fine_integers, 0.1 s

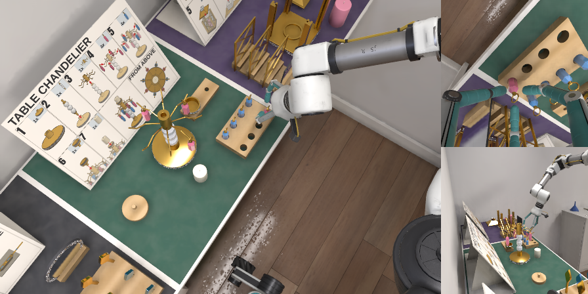R 374 -518 71, 34 -19 -92, 93 24 29, 30, tips 0 -21 200, 19 11 200, -19 11 200. Base. Camera 227 -51 1078, 19 -28 -94, -84 -54 -1
37387,-51804,7055,17219,21385,935,3030,0,-2146,19990,1872,1075,19954,-1858,1102,19967,0,0,0

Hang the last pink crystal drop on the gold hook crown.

37324,-51841,5124,17214,21383,923,1955,0,-1506,19990,1446,816,19953,-1367,807,19967,-8,1,-1
